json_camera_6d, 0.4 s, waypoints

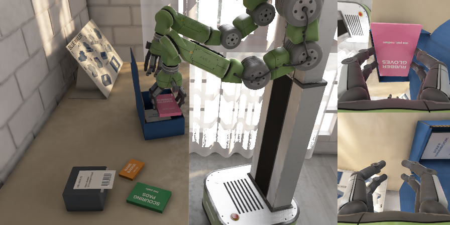R -82 -189 1410, -29 84 46, 24 53 -82, 34, tips 18 -25 146, 18 25 146, -18 25 147, -18 -24 147. L -8 -38 1189, -8 75 65, -97 10 -24, 80, tips 19 50 147, 18 -46 147, -18 -46 147, -18 50 146. Base. Camera 754, -2 -84 -55
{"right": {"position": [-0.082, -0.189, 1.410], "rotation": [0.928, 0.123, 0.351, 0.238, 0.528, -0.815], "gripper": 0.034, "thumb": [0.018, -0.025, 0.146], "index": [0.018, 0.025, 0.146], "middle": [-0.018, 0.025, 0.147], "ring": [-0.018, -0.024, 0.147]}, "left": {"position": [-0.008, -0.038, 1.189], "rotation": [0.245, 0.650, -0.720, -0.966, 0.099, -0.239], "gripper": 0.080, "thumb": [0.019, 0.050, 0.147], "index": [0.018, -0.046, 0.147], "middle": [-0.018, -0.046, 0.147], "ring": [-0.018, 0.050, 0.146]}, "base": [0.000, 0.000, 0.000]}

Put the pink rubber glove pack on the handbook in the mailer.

{"right": {"position": [-0.082, -0.189, 1.410], "rotation": [0.929, 0.122, 0.350, 0.238, 0.527, -0.816], "gripper": 0.034, "thumb": [0.018, -0.025, 0.146], "index": [0.018, 0.025, 0.146], "middle": [-0.018, 0.025, 0.146], "ring": [-0.018, -0.025, 0.146]}, "left": {"position": [-0.029, -0.061, 1.264], "rotation": [0.215, 0.641, -0.737, -0.976, 0.131, -0.171], "gripper": 0.065, "thumb": [0.019, 0.040, 0.147], "index": [0.018, -0.026, 0.144], "middle": [-0.018, -0.026, 0.145], "ring": [-0.018, 0.025, 0.144]}, "base": [0.000, 0.000, 0.000]}
